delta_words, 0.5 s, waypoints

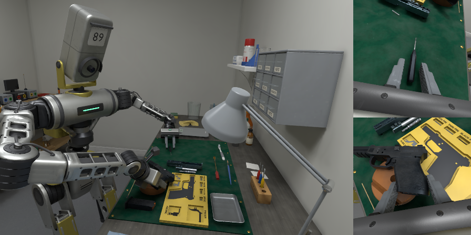R -60 467 730, 37 71 61, 86 0 -52, 57. L -18 502 1160, 7 55 -83, -100 0 -9, 31. Base. Camera 1401, 1 27 96, 100 -4 0

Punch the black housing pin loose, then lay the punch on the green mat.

R up 25 near 5 cw 1 close 10 L right 5 up 25 near 5 tipaway 0 close 16 B500500500
